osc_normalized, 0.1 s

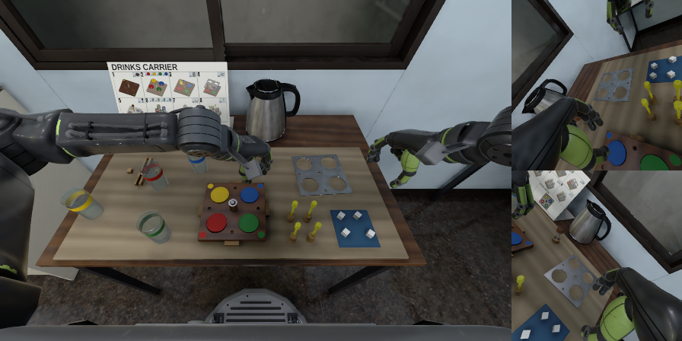R 391 -299 217, 1 0 -100, 97 25 1, 60, tips 15 9 124, 24 84 125, 6 84 125, -10 41 66, -22 39 59. L 410 0 175, 0 -3 -100, -71 70 -2, 32, tips 15 -23 124, 24 -70 126, 6 -70 125, -10 -40 66, -21 -39 60. Base. Head 0 52. Camera 97 0 586, 62 0 -78, 0 -100 0

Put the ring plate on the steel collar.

[0.001, -0.007, -0.003, 0.005, 0.002, 0.000, -0.24, 0.000, 0.000, 0.000, 0.000, 0.000, 0.000, 0.000, 0.000, 0.000, 0.000, 0.000, 0.000, 0.000, 0.000, 0.000, 0.001, -0.006, 0.000, 0.000, 0.000, 0.000, 0.33, 0.000, 0.000, 0.000, 0.000, 0.000, 0.000, 0.000, 0.000, 0.000, 0.000, 0.000, 0.000, 0.000, 0.000, 0.000, 0.034, -0.105, 0.000, 0.000, 0.000]
